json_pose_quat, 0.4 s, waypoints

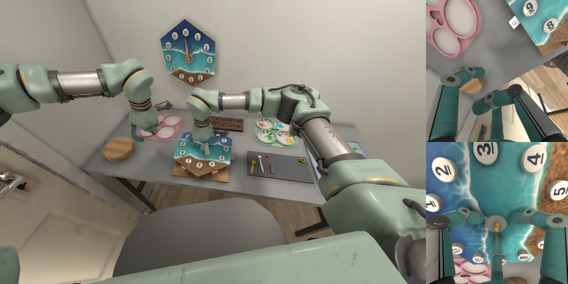R 502 -30 56, 0 0 -100, -60 80 0, 49, tips 0 -33 134, 28 16 133, -28 16 133. L 519 177 151, 10 16 -98, -49 -85 -19, 46, tips 0 -29 102, 28 -16 147, -28 -16 147. Base. Camera 104 -11 558, 64 -10 -76, -15 -99 0
{"right": {"position": [0.502, -0.030, 0.056], "rotation": [0.001, -0.316, 0.949, -0.001], "gripper": 0.049, "thumb": [0.000, -0.033, 0.134], "index": [0.028, 0.016, 0.133], "middle": [-0.028, 0.016, 0.133]}, "left": {"position": [0.519, 0.177, 0.151], "rotation": [0.093, -0.961, 0.259, -0.027], "gripper": 0.046, "thumb": [0.000, -0.029, 0.102], "index": [0.028, -0.016, 0.147], "middle": [-0.028, -0.016, 0.147]}, "base": [0.000, 0.000, 0.000]}

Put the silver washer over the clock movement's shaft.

{"right": {"position": [0.501, -0.034, 0.093], "rotation": [0.000, -0.345, 0.939, -0.001], "gripper": 0.052, "thumb": [0.000, -0.033, 0.133], "index": [0.028, 0.017, 0.134], "middle": [-0.029, 0.017, 0.134]}, "left": {"thumb": [0.000, -0.028, 0.102], "index": [0.027, -0.016, 0.147], "middle": [-0.028, -0.017, 0.147]}}
